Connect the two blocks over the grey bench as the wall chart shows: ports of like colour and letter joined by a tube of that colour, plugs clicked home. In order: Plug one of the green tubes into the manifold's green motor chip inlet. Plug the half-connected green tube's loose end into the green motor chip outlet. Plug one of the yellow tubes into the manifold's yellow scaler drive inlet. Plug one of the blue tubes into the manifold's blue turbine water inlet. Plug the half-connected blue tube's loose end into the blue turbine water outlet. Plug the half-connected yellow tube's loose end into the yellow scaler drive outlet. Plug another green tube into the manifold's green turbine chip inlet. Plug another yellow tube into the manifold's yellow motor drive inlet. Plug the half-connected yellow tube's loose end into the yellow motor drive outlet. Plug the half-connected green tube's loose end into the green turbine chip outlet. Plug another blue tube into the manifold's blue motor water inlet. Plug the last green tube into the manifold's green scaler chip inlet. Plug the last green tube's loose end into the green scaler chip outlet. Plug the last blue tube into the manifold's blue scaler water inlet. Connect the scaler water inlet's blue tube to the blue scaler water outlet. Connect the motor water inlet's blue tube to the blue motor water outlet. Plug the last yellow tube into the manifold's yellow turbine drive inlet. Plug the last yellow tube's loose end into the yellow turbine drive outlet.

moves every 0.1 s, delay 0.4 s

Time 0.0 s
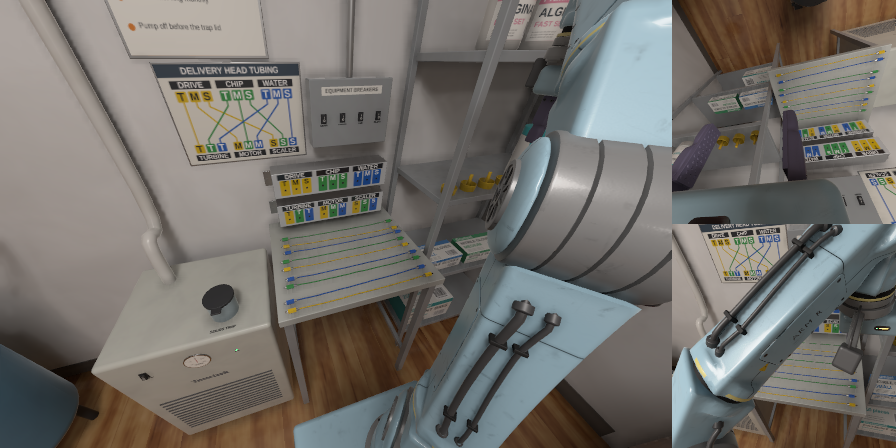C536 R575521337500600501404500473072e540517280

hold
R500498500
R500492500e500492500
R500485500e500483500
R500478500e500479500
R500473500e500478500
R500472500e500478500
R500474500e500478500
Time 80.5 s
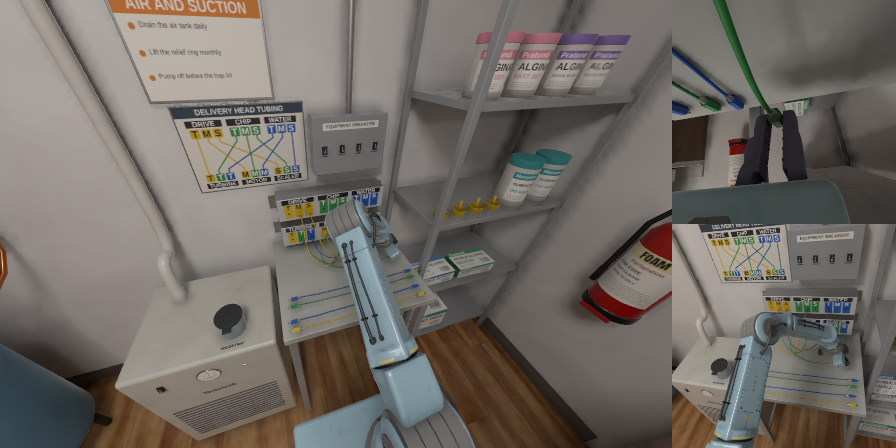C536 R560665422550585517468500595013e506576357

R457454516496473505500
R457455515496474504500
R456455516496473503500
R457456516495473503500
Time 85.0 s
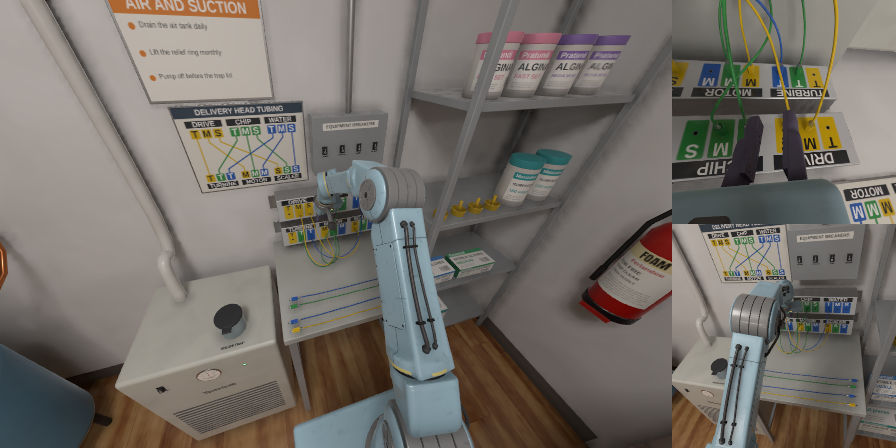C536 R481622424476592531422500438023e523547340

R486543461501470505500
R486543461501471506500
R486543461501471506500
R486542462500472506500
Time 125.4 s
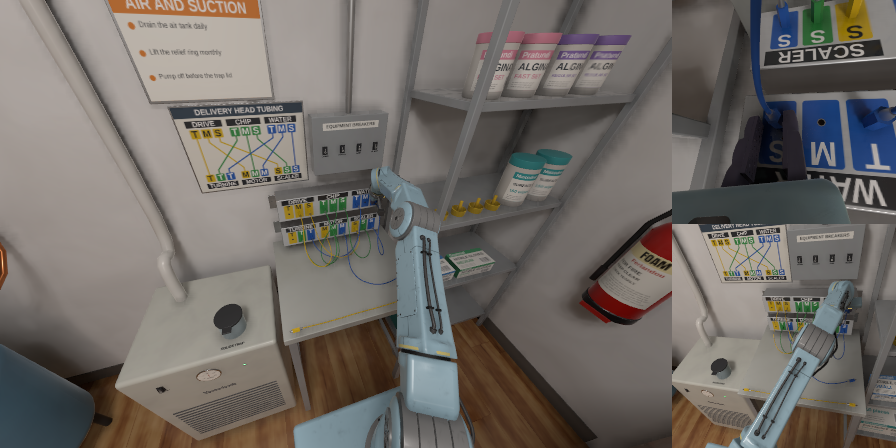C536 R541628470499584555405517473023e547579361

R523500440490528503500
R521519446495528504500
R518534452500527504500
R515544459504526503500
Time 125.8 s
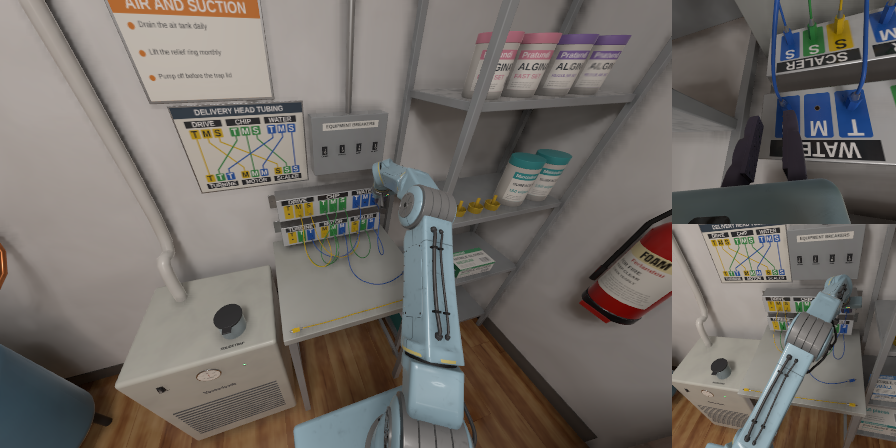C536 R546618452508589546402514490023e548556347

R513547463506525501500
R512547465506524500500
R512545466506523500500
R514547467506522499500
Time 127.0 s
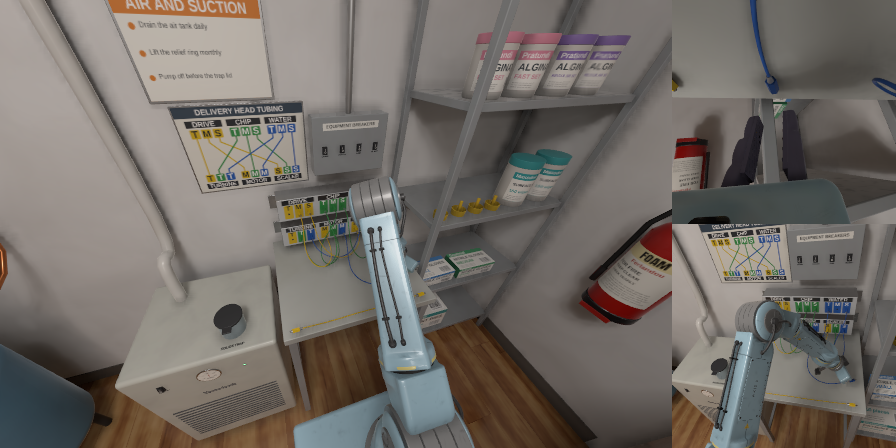C536 R565665407539585535434500575023e517557348

R505510507500503500500
R511520512500505500500
R510523510499504500500
R506517505500502500478
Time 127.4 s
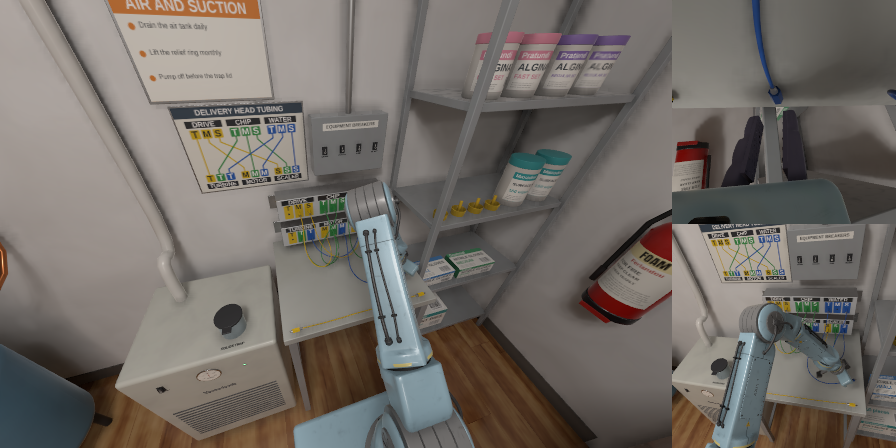C536 R566668407540585535434500576023e516560350

R502509501
R501504500
hold
hold
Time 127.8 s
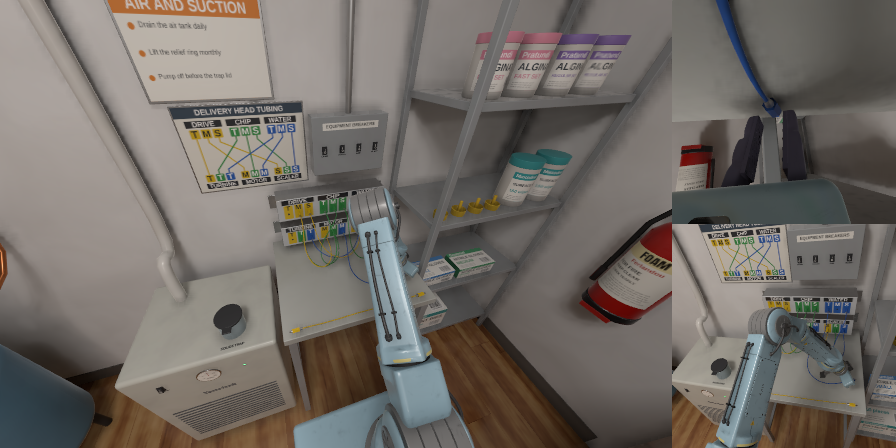C536 R569675411542585532438500579023e518567355

hold
R500498500
R496485498
R492469497499498500500
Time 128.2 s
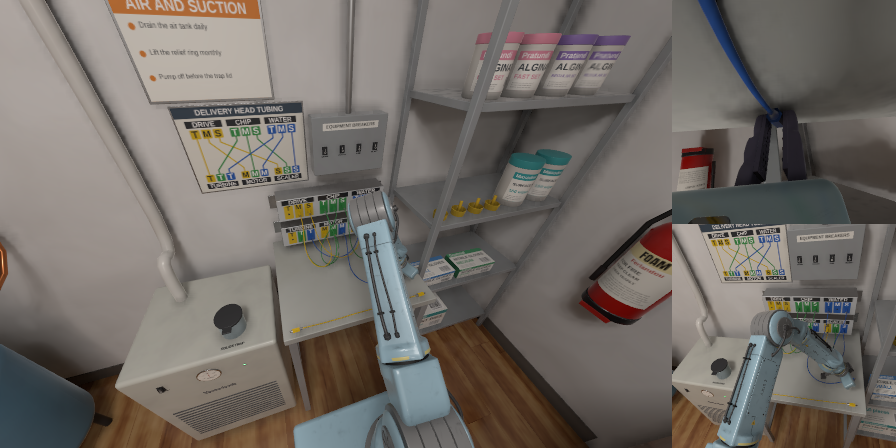C536 R570677411542585533439500579014e518569356

R486458502497491502500
R484454509496484505500e549456472
R484454513495480506500e559462471
R484457514495479505500e556473475
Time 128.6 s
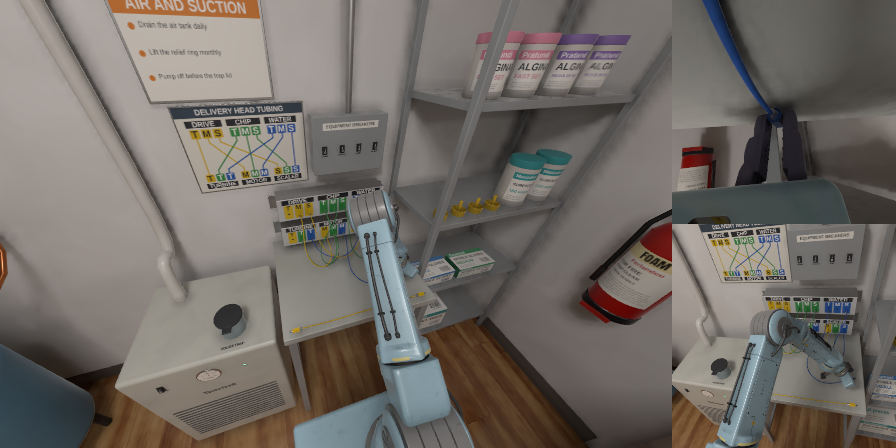C536 R569673411542585533438500579013e519563352

R483459515494479505500e549483479
R483456517493477504500e543490482
R481454517493476504500
R479455522494474504500
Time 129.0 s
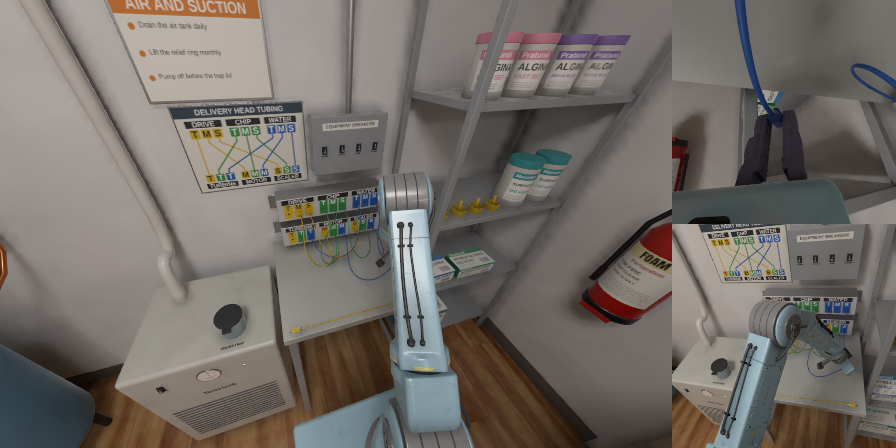C536 R562654414529589535422501562013e539548341

R474457531496470502500
R471470541502470501500
R468486553510471501500
R470500557515475501500
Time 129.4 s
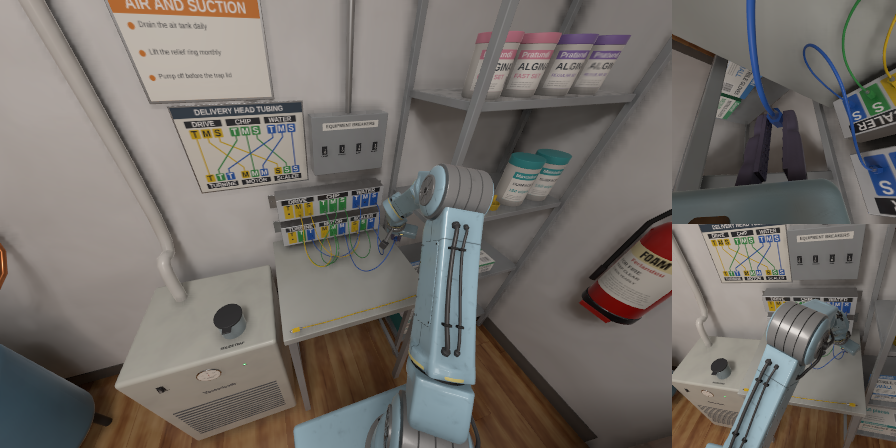C536 R555637420514593533407501537013e551545336

R474508554515480502500
R478508546512486503500
R486508538507493502500
R491506526
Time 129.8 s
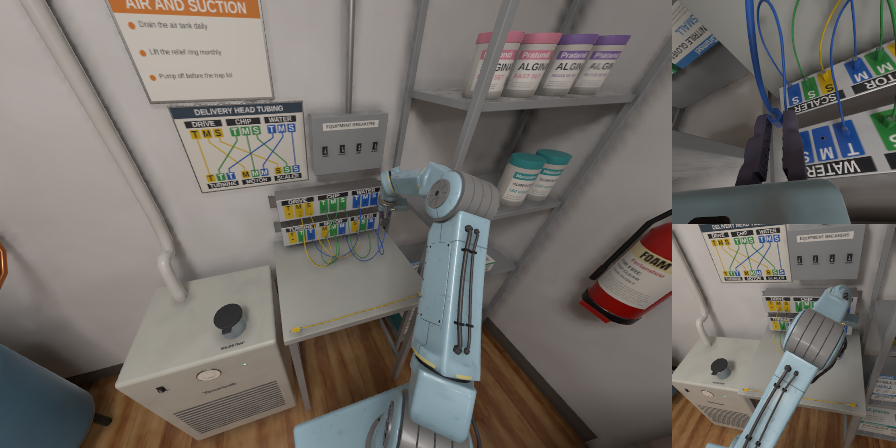C536 R543624437497593538400500494013e557552342

R496504512
hold
hold
hold
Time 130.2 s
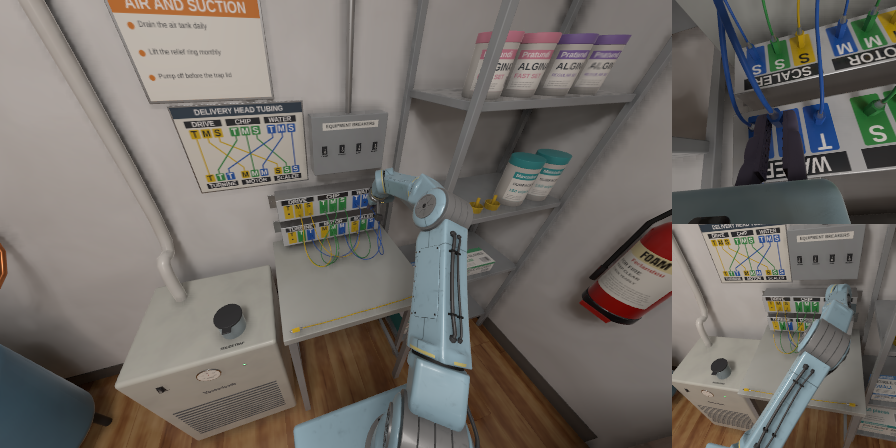C536 R534626457485585550404500472013e556567353

R497501506
R494501511
R494502511
R496501510
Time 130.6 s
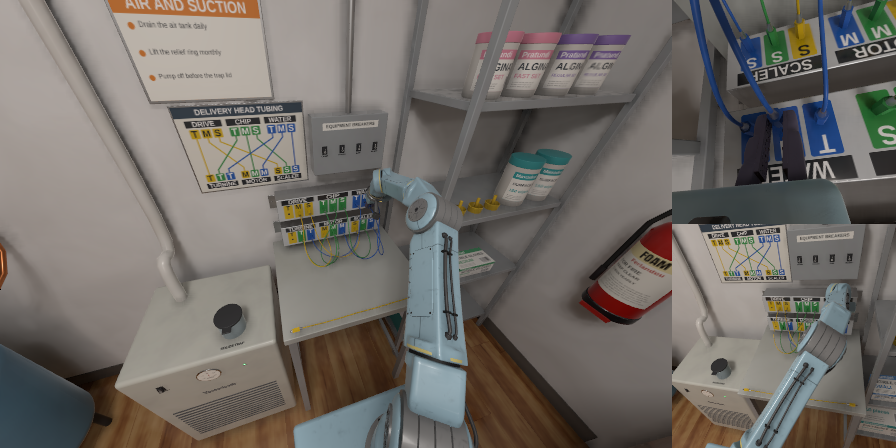C536 R533627460485585551404500472013e554571355

R497500512
R496500515
R496501513
hold
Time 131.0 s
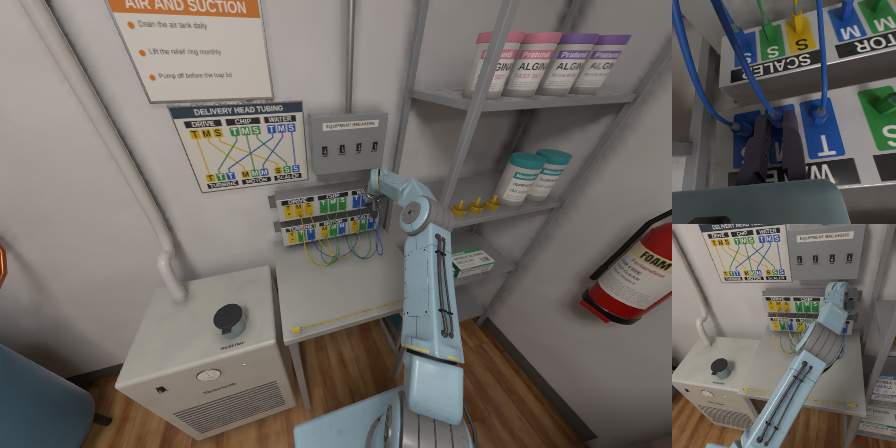C536 R532628464485585551404500472013e551575358

R498501507
hold
hold
R499500504
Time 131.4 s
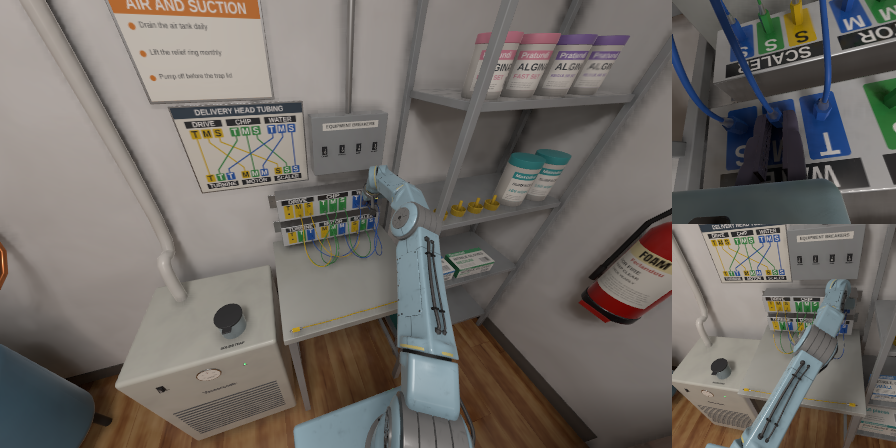C536 R531627467486586549404500472014e547580362

R499500501502500500510
R499500501502500500509
hold
hold
R500498498
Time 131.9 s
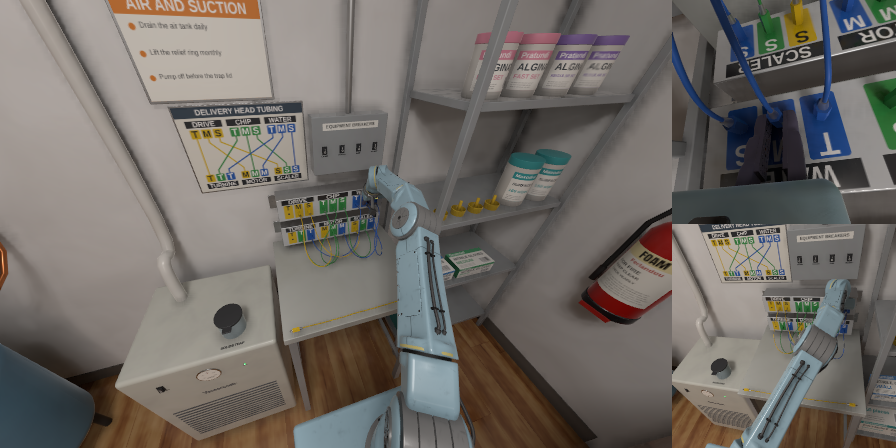C536 R531627467486586549404500472013e548580361

R501488491
R503478480499500500500
R507481464496499499500e519461476
R509493453493498498500e522460471
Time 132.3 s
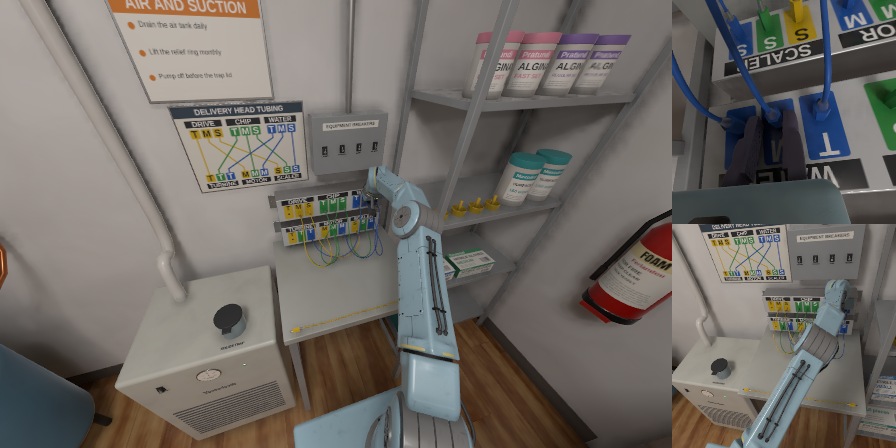C536 R531627467486585551404500472023e548578360

R500505448493493498500e521464471
R487512447496487499500
R477518448499482500500
R472522448500479500500
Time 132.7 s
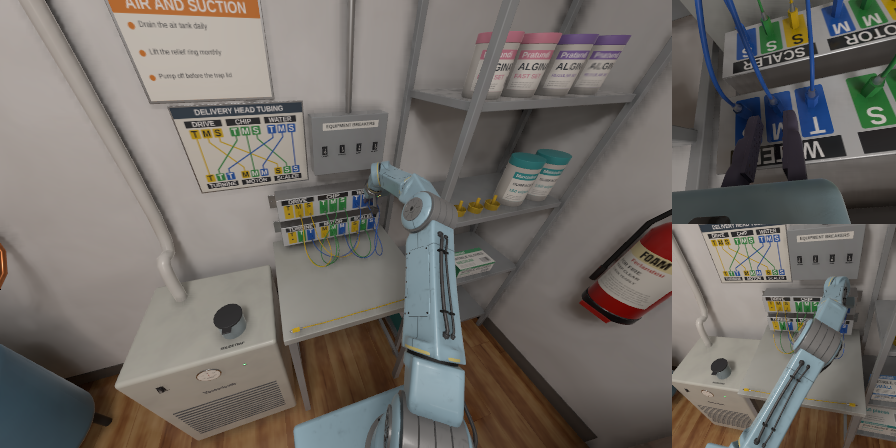C536 R532621458486586549404500472023e553568354

R468523449500478500500
R467524449501478501500
R468523449501478502500
R468523449501477502500
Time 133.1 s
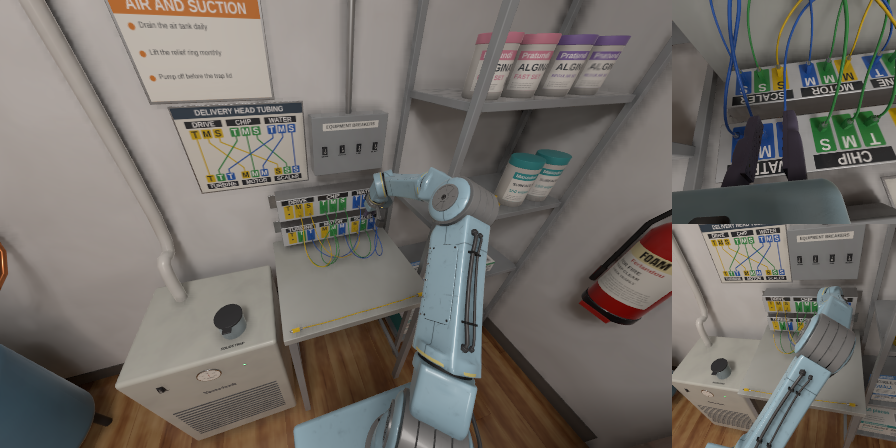C536 R526627433479589540412500453023e562553340

R467523449501477501500
R467524448501477501500
R468524448500478502500
R469523450500478502500
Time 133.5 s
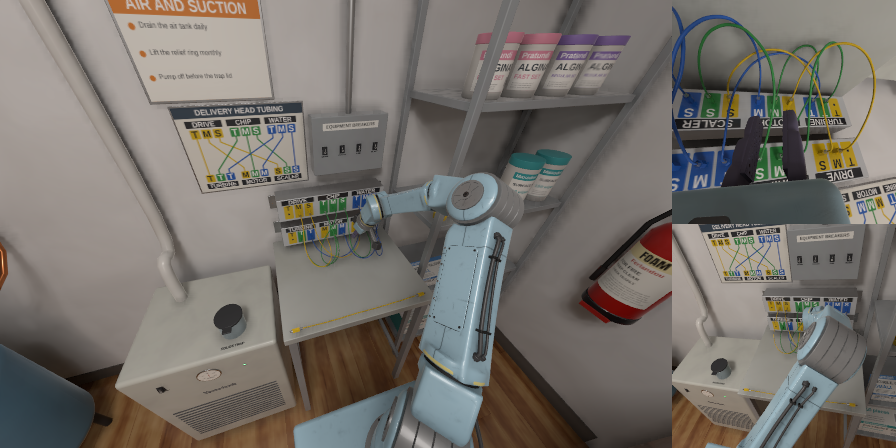C536 R512637411466588532432500427023e567550335

R468523450500478502500
R468524448500478502500
R468524448500478502500
R468524448500477501500
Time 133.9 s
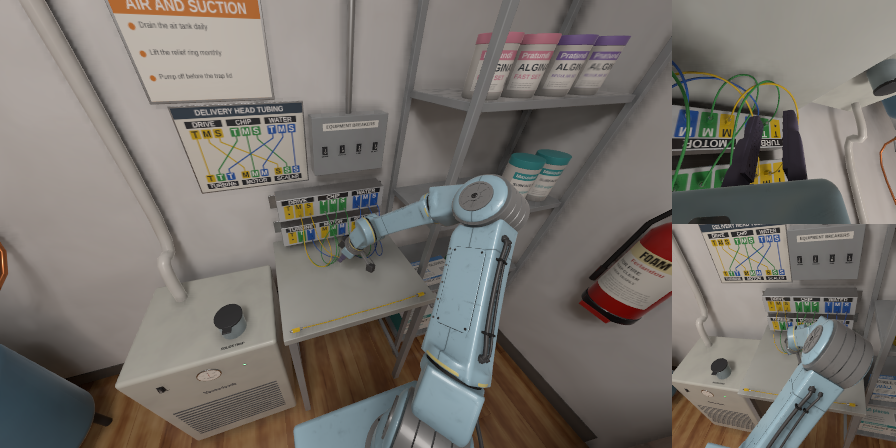C536 R498647389455587520459500409023e568552337

R468523450500478501500
R469523451500479502500
R475519459500482502500
R481515468499486501500
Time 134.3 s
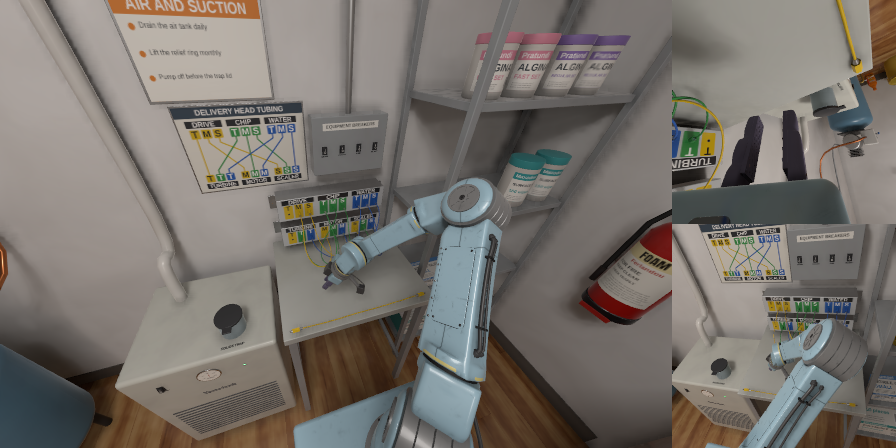C536 R484658367449586504492500400023e562557343

R489508481500492500500
R495503493500497500500
R499500499
hold
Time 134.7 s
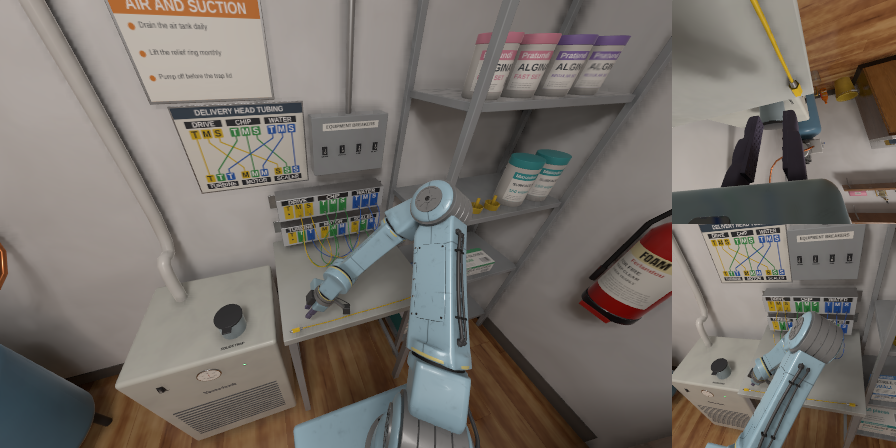C536 R473666350448585490519500402023e552560349

hold
R495508498500498500500
R488519496500497500500
R486524497500497500500
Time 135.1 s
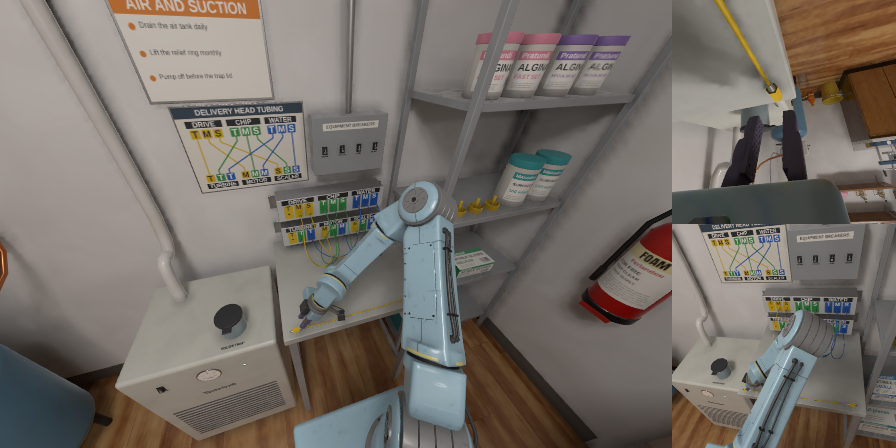C536 R470668345449585486526500403023e547561351

R491521498500498500478
R497513499
hold
R500501500
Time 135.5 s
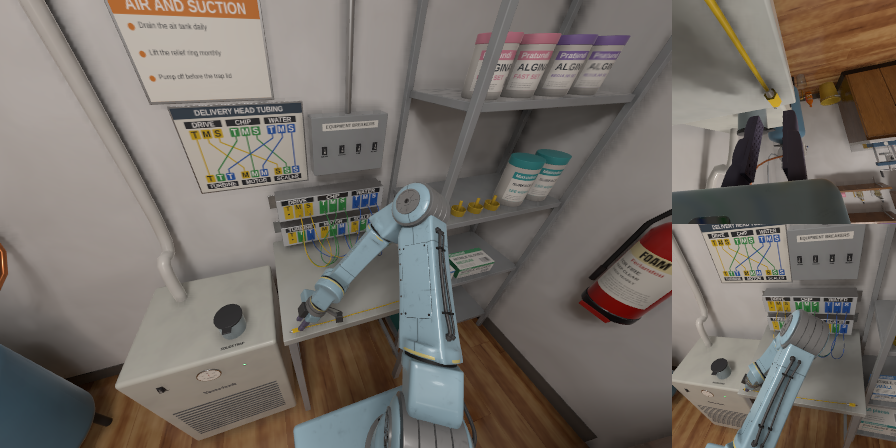C536 R468672344449585485528500404023e542563353

hold
hold
R500500500
R500488500
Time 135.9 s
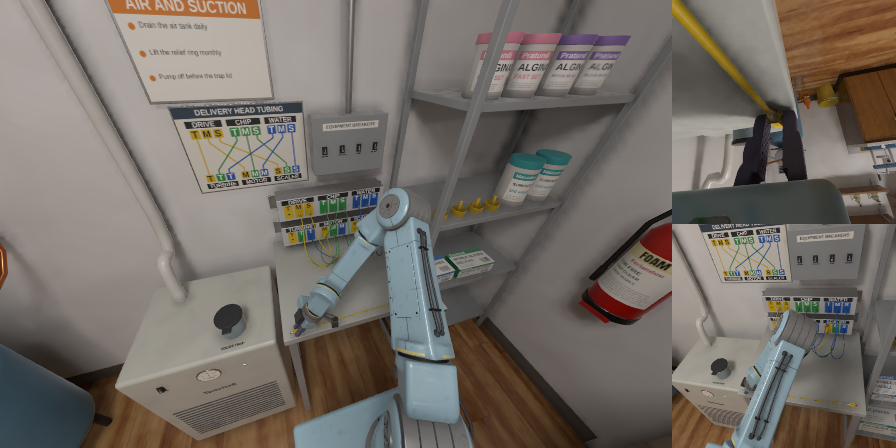C536 R465678344449585484530500405014e536567356

R500472501500501499500
R500460507500508498500
R500456514500517497500
R500455521501524495500
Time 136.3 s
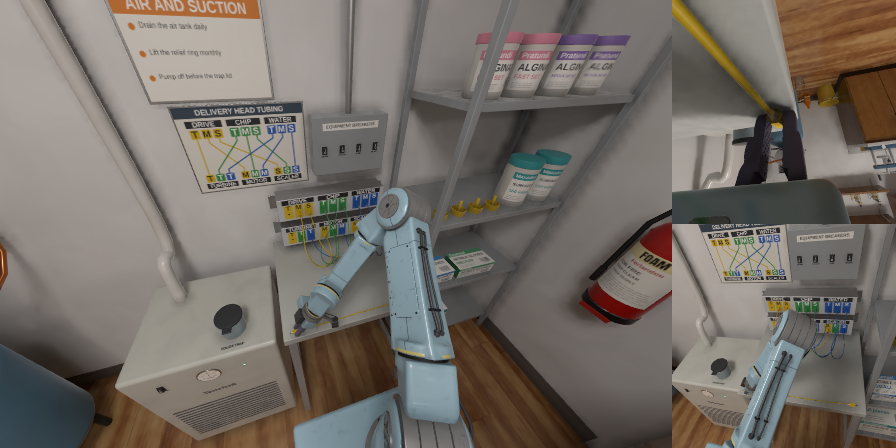C536 R465678344449585484530500405013e536567356

R499456525500529494500
R499456528499532493500e484458456
R500457529499533493500e483465457
R499466531498532494500e477474465
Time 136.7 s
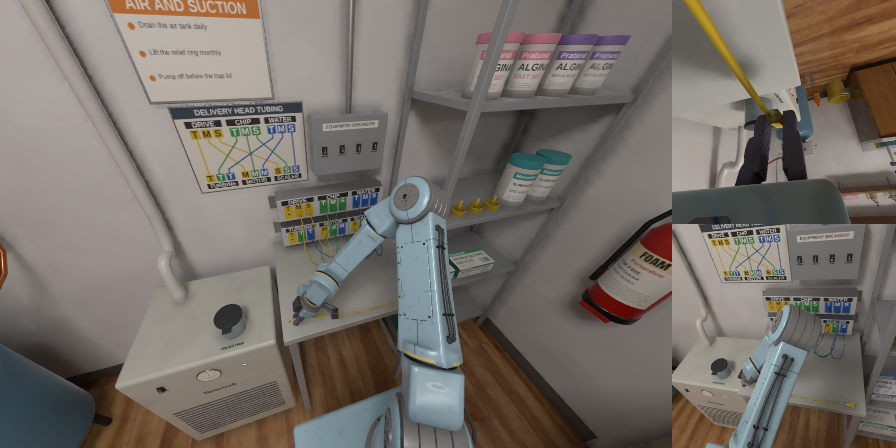C536 R465663347450586491517499401013e541555347

R497478535497532494500e469485477
R495496542497533494500e464499496
R494513547497533494500
R493528552496532495500
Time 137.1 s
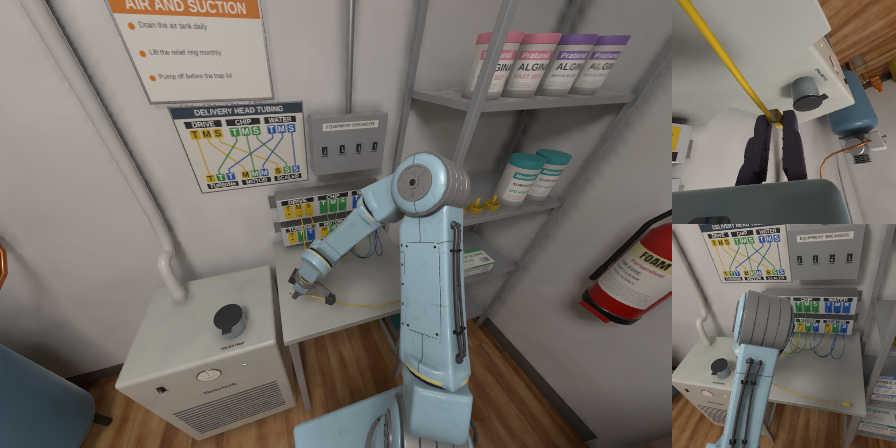C536 R465644358459591512471500404013e534536328

R492535554496532496500
R490537557499529498500
R488533559503523500500
R486527562508515502500
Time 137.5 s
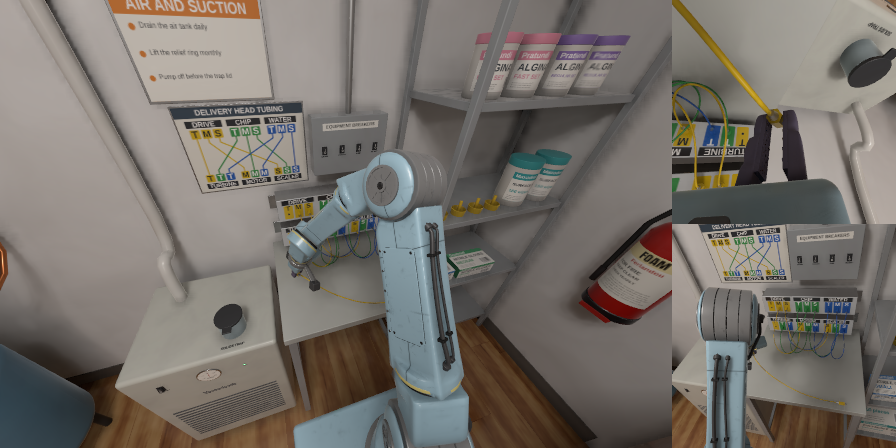C536 R463642378478594524425499434013e516538329

R484522565513509504500
R483517562515504504500
R484512556514501504500
R487510547510499503500
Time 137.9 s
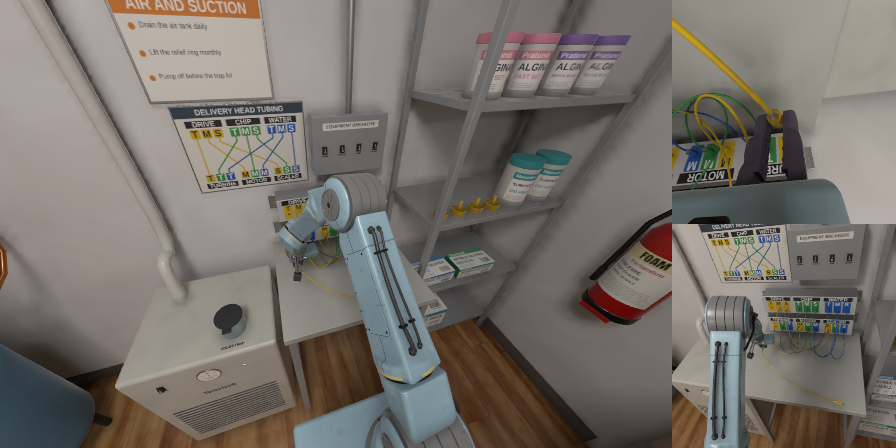C536 R460654400489595529407500465013e503551338

R490509536505499501500
R495506522
R498503509
hold
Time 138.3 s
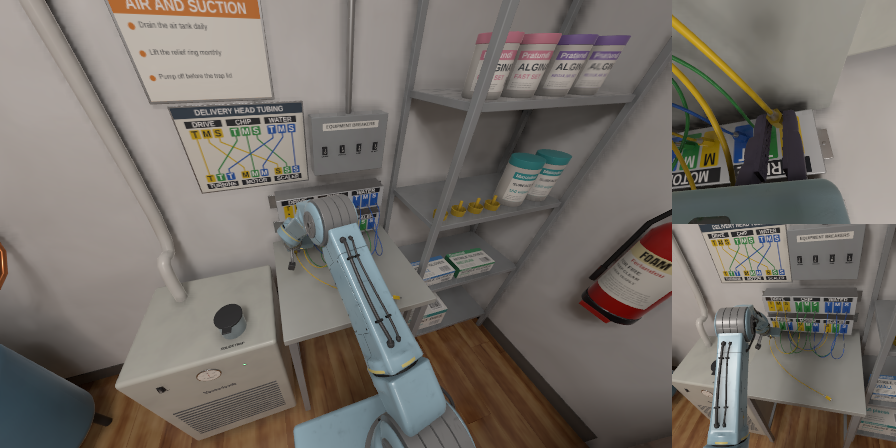C536 R453660426486587547404500473013e494567347

hold
hold
hold
R498501506
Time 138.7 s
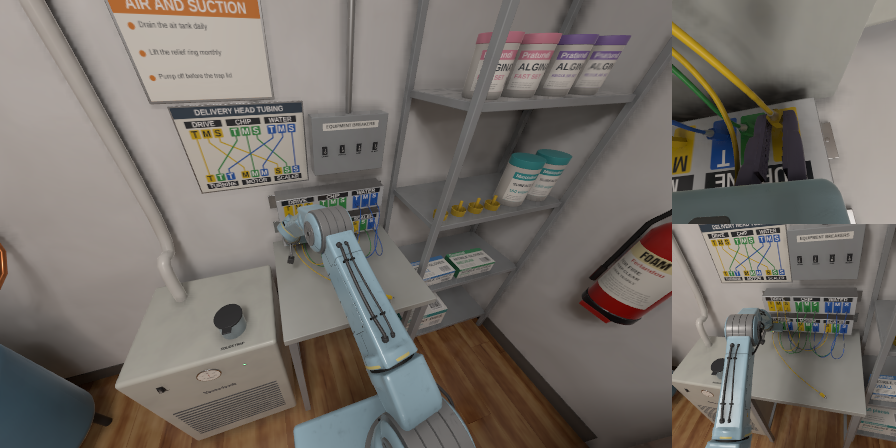C536 R450662436485585551404500472013e493576352

R496502512
R496502513
R497500511
R497500512
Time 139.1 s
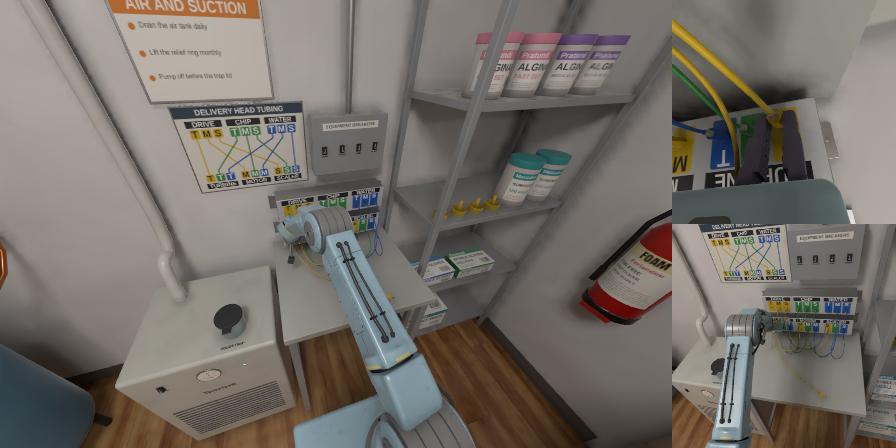C536 R450662436485585551404500472013e493576352

R496500514
R497500512
R498501508
hold
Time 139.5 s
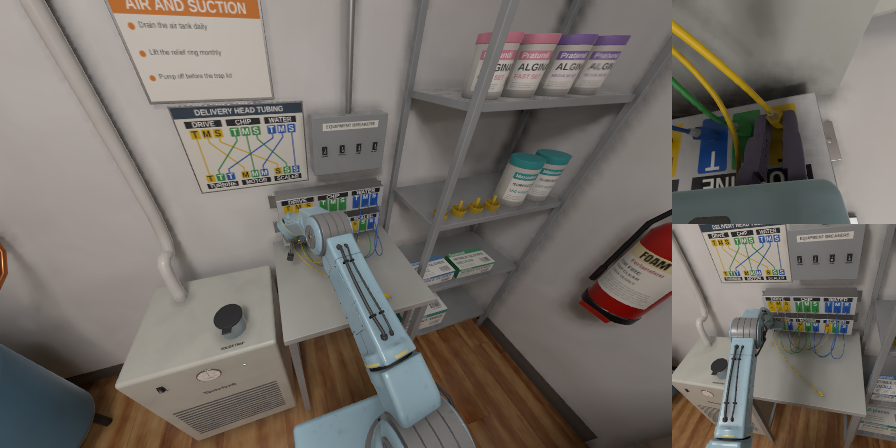C536 R448663442486585550404500472013e493582355

hold
R499501504
R500501501502500501510
R500501500502500500509
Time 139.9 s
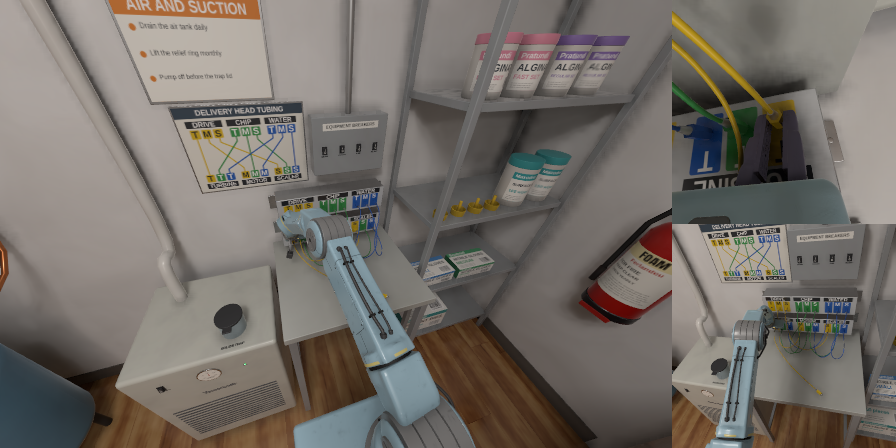C536 R448663444486586549404500473013e493585356

hold
hold
R501498499
R502487490
R504477478498500500500e508468489
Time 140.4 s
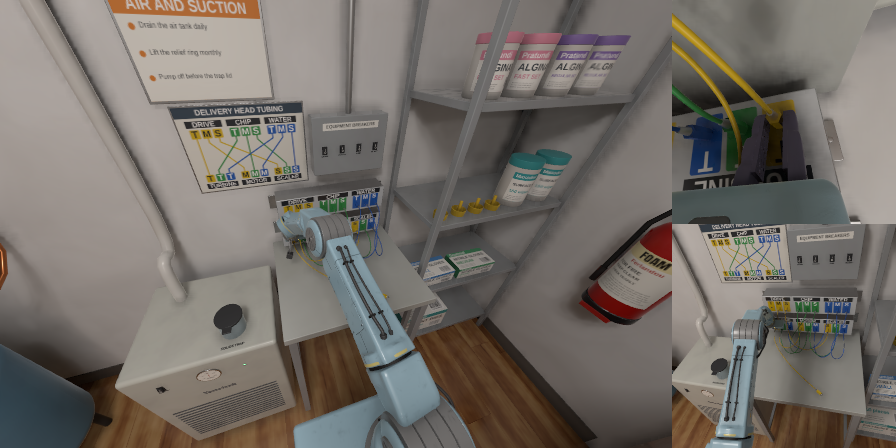C536 R448663443486585551404500473020e493583355

R508480460494500499500
R515492447490500497500
R517498438487499496500
R520500435486501496500
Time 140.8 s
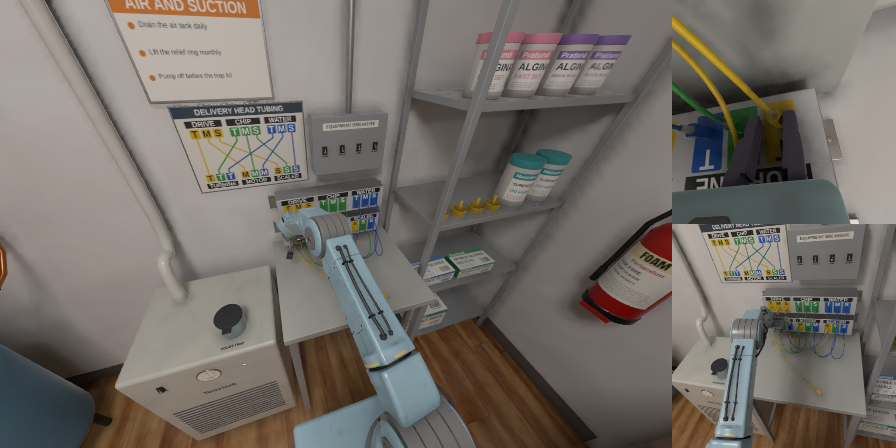C536 R448660440486585551404500473023e494576352

R528502439488508497500
R534504447491516498500
R539505464495524499500
R541506480500530499500
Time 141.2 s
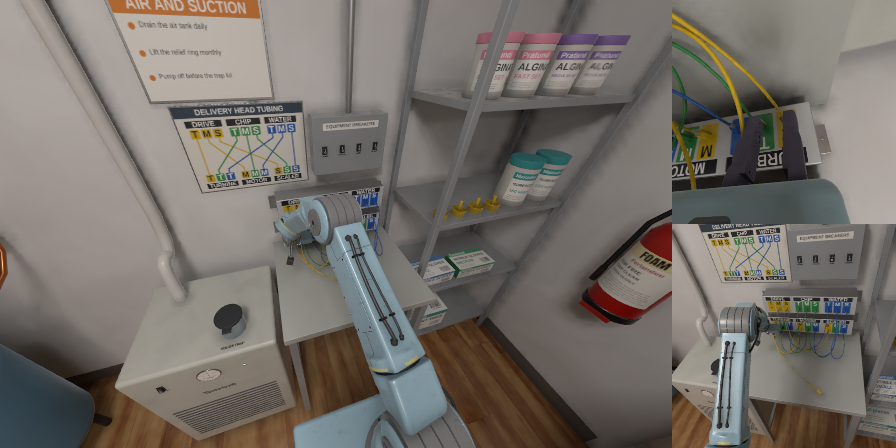C536 R453656421488591540404500472023e497563346

R541507490503533499500
R541507492504533498500
R542507493504533498500
R541506493503533498500e485504494
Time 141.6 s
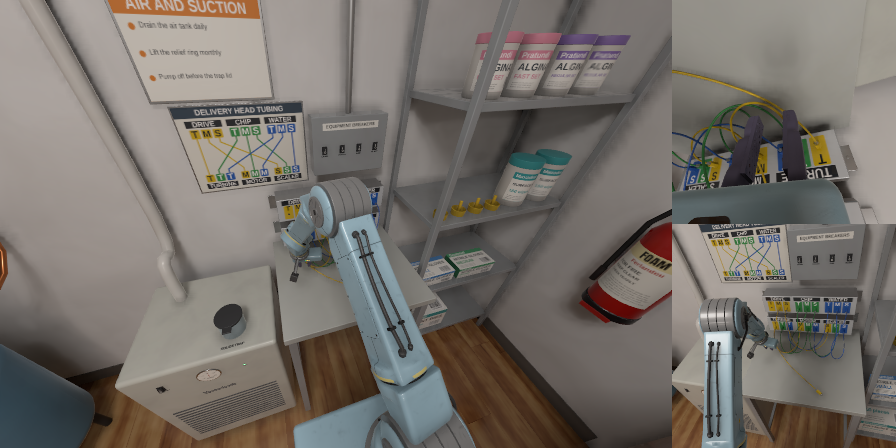C536 R470657398500595530400499500023e497549334

R541506493503532497500e487506497
R543507493503533496500e487509500
R542507492503533496500
R542506493503533496500
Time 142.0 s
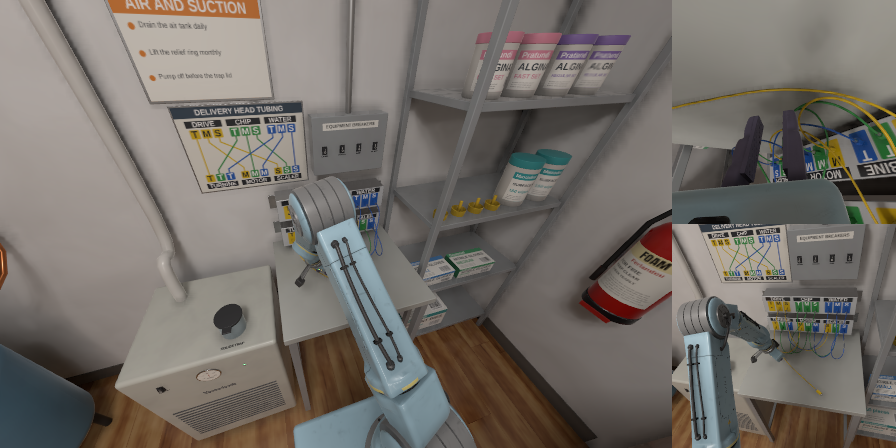C536 R485660395515594532409500542023e490549329

R542506493502532496500
R542506492501532496500
R542506492501532495500
R542506492501532495500
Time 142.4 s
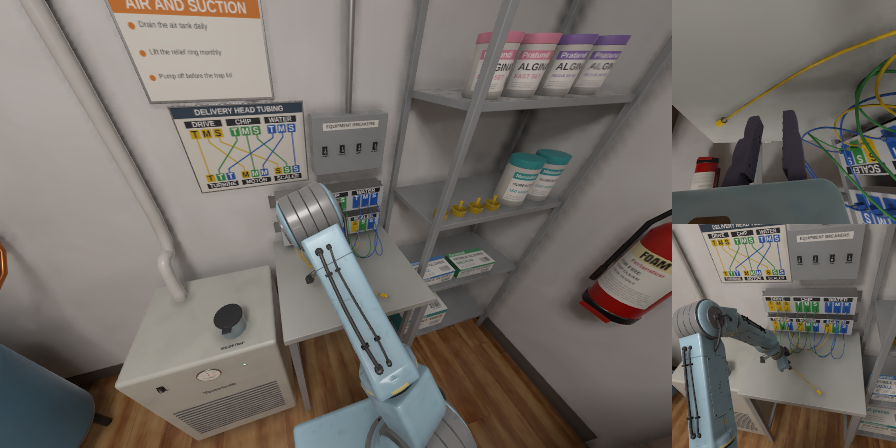C536 R505663391535591523445500584023e484553330

R541507491500532495500
R540506491499531496500
R533505493499526497500
R524503495499518498500
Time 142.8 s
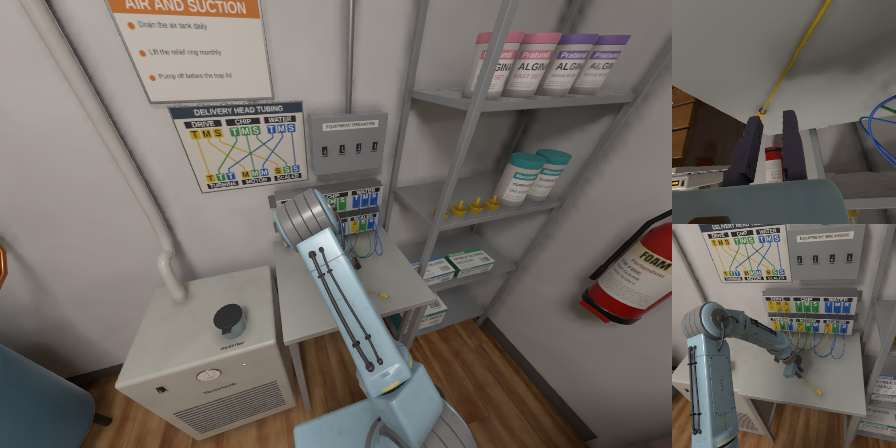C536 R523665387547588505490500600023e484559336

R513502497499509498500
R504501499500503499500
hold
hold
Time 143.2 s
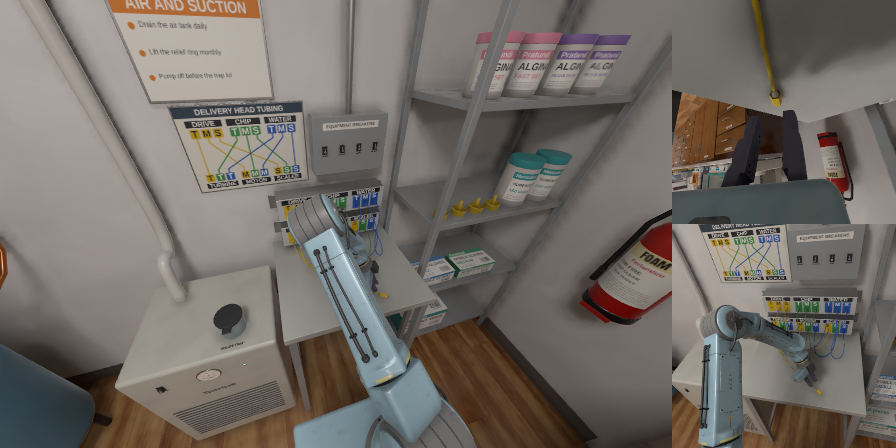C536 R537667384550586485529500596023e488564342

R506510498500500500500
R510520496500501500500
R510522497e507511511
R505517498500500500478e506509509
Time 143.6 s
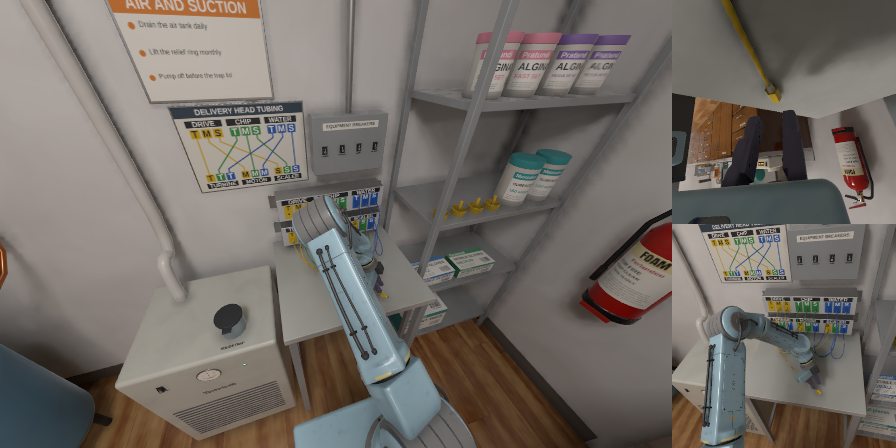C536 R541668383550585480537500593023e489566344

R503509498e502505504
R500503499e500502501
hold
hold
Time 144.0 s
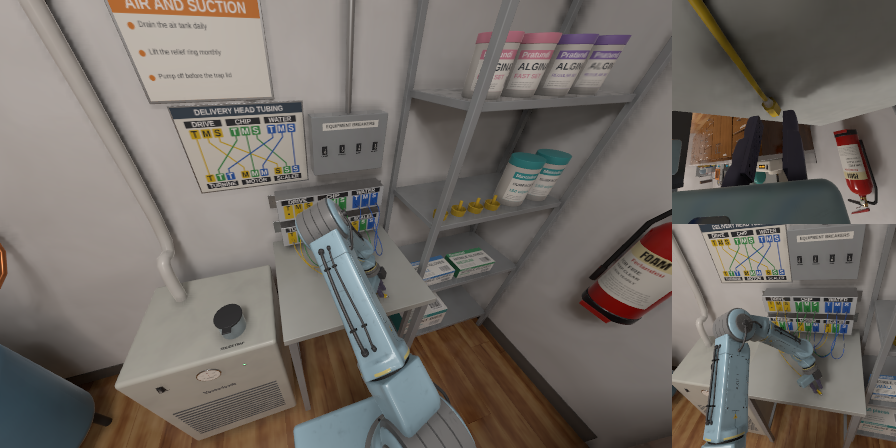C536 R544674382549585480538500593023e491570347

hold
R499497500
R496485502
R490471505500498501500
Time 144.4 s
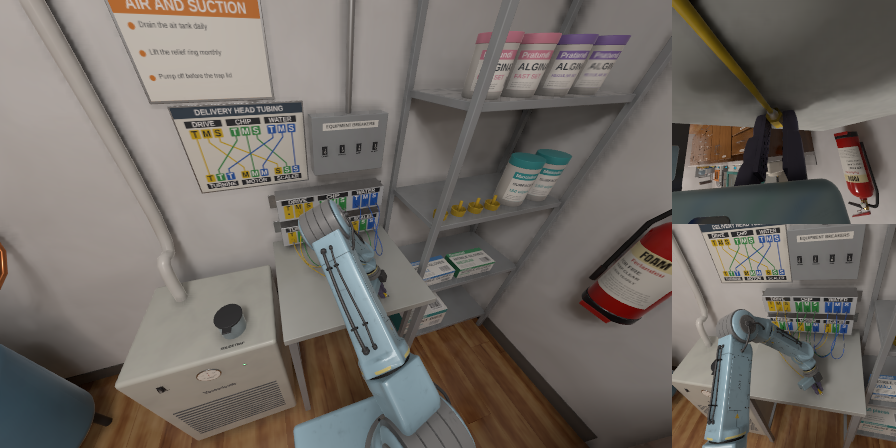C536 R544677382549585480538500593014e491571349

R479464511500491502500
R470464517501482502500
R461463522501475503500
R457463524500471504500
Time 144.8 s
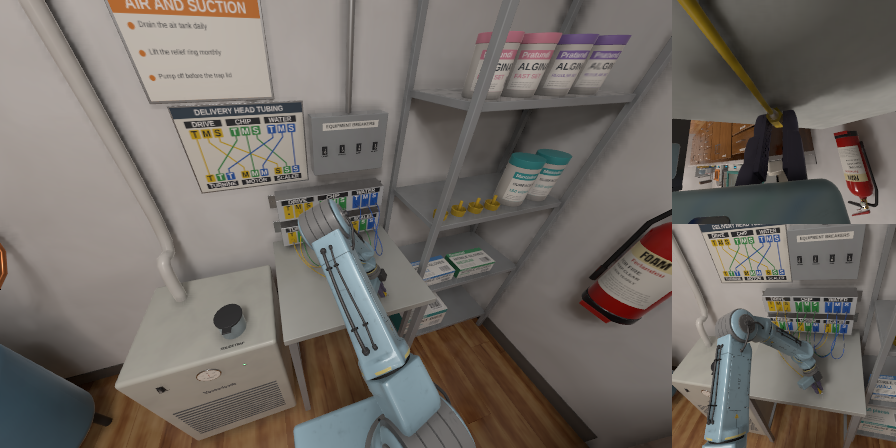C536 R544674382550585480537500593013e491570347

R454463525500469504500
R454464525500469504500
R454463525499468504500
R455463525498468504500
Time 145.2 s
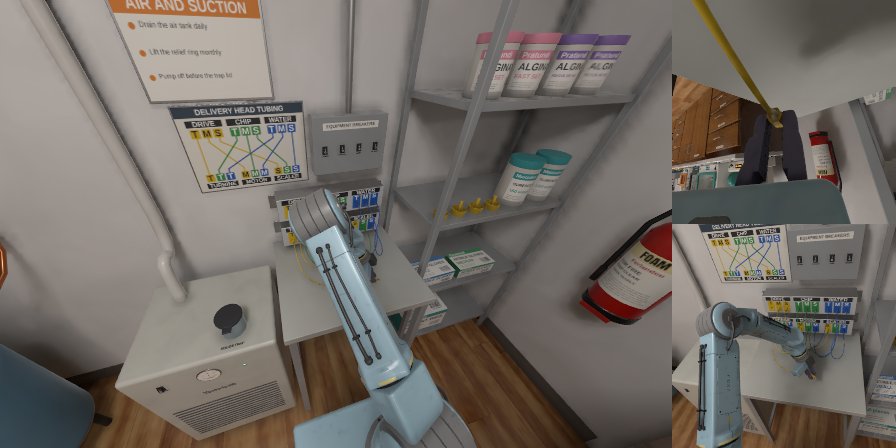C536 R532659389550587493514500599013e489558337

R454463525498468504500
R455463525498469504500
R455464524498469504500
R455465524497468503500
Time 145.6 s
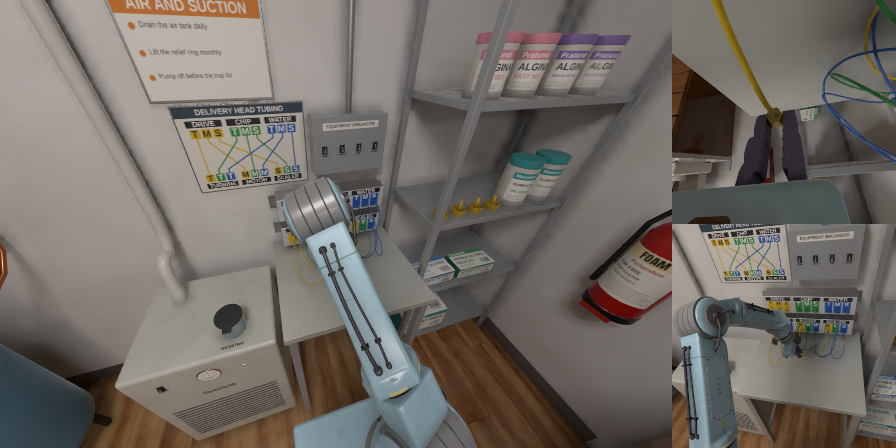C536 R512642400542589514467501595013e490548328

R456472523498468502500
R456481522500468501500
R457494519503469500500
R457505518506469499500
